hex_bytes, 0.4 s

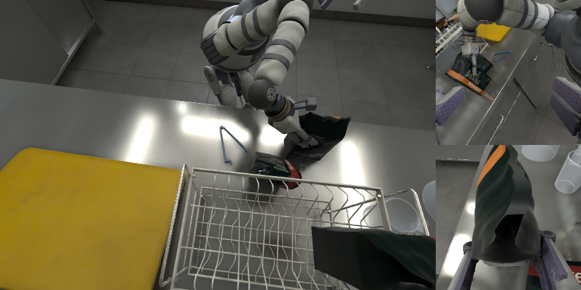R 263 550 303, 71 70 -8, -10 0 -99, 50. L 370 400 676, -65 50 -57, -39 42 82, 120. Camera 666, -1 90 44, 100 1 0

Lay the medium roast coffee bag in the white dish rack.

8028078037FC8097FC8EC800800800800800800000
